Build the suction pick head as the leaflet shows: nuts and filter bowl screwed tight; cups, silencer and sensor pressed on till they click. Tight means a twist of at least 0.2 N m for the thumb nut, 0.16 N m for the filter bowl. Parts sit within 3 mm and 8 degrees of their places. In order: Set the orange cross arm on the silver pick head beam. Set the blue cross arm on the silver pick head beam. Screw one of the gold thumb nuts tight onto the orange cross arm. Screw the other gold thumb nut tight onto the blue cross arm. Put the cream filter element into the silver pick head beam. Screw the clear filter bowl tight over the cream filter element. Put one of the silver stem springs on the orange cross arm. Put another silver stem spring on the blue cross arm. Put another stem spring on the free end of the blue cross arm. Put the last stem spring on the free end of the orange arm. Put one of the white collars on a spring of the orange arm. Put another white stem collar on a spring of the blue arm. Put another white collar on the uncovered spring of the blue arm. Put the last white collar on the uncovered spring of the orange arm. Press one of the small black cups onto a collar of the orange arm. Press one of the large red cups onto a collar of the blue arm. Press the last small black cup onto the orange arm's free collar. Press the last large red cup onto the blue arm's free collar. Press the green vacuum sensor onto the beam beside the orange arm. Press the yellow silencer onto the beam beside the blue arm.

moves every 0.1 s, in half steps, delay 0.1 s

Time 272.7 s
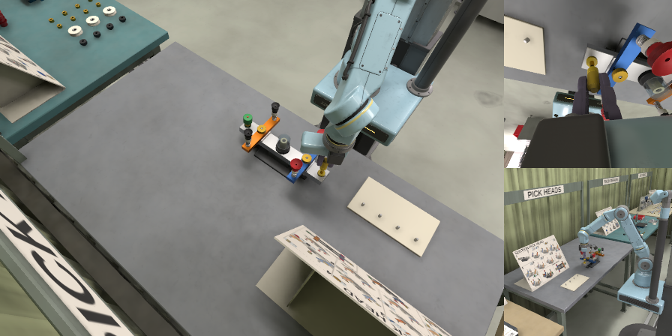C560 R549668349500600500401500516015e574574412

R500508500
R500516500e505504491
R500516500
R500514500
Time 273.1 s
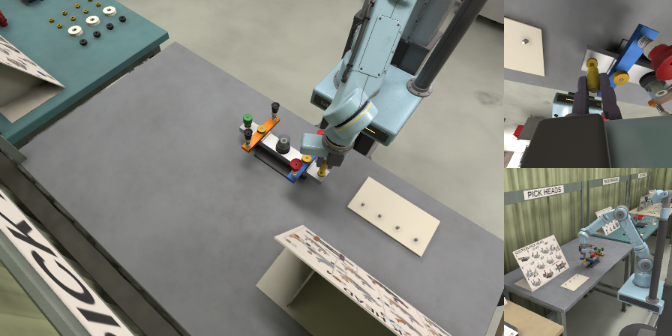C560 R549671349500600500401500516015e575575411

R498514500
R500512500
R500506500
R500502500
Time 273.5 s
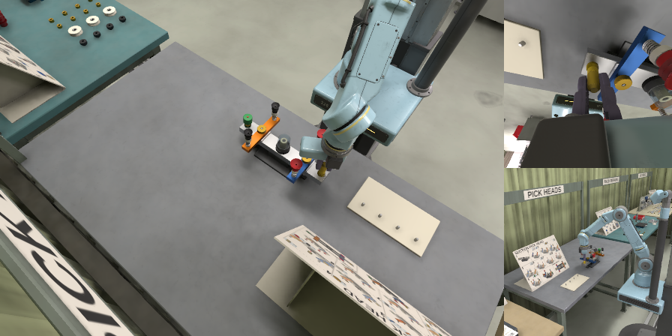C560 R549673349500600500401500516015e574575410

hold
hold
R500506500
R500514500
R500516500
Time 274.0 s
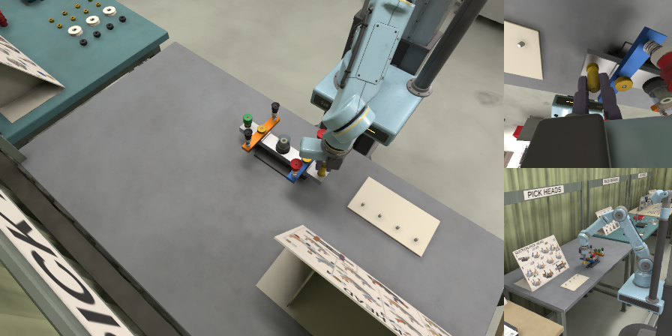C560 R549674349500600500401500516015e574576409

R500518500
R500518500500500500500
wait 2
R500512500
R500506500
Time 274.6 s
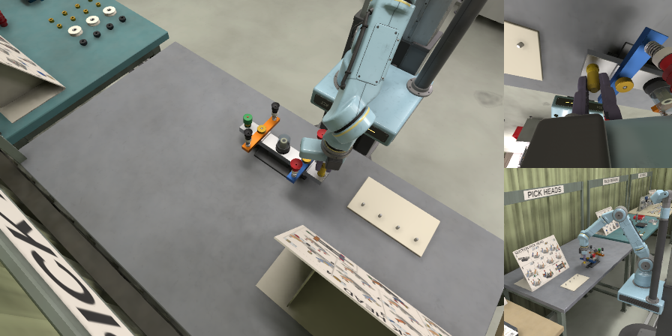C560 R549674349500600500401500516015e574576409

R500500500
R500494500
hold
hold
R502494500500500500512
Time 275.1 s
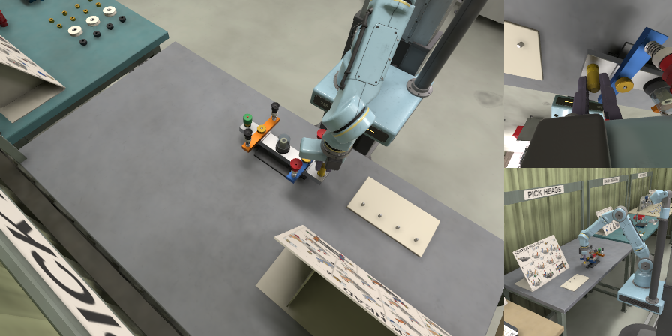C560 R549674349500600500401500516015e574576409

R504494499
hold
hold
hold
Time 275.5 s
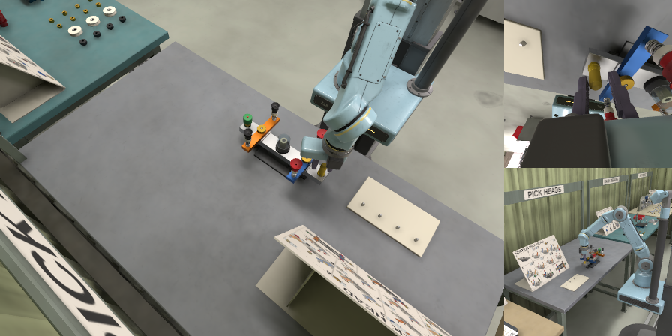C560 R550673349500600500401500516027e575575410

R500500500
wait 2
R500478500
R502452502
R512426515
